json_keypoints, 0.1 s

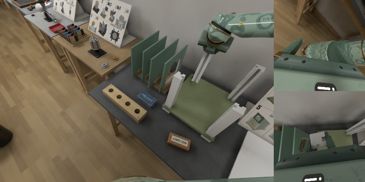R 622 -362 1104, 52 -37 -77, -57 -82 1, 36. L 110 351 746, 54 -57 -62, -41 -82 40, 110. Base. Head -2 52. Camera 109 -3 1475, 61 -3 -79, -4 -100 0
{"right": {"points": [559.8, -318.0, 1196.2, 637.9, -339.2, 1103.3, 606.1, -385.1, 1103.8]}, "left": {"points": [45.3, 419.6, 820.2, 83.1, 297.5, 772.4, 136.4, 403.7, 719.8]}, "base": [0.0, 0.0, 0.000], "head": [-0.041, 0.912]}

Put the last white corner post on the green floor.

{"right": {"points": [609.3, -333.9, 1195.9, 682.2, -367.5, 1103.8, 652.4, -402.1, 1104.2]}, "left": {"points": [45.1, 419.7, 820.1, 82.9, 297.6, 772.3, 136.2, 403.8, 719.8]}, "base": [0.1, -0.1, 0.000]}
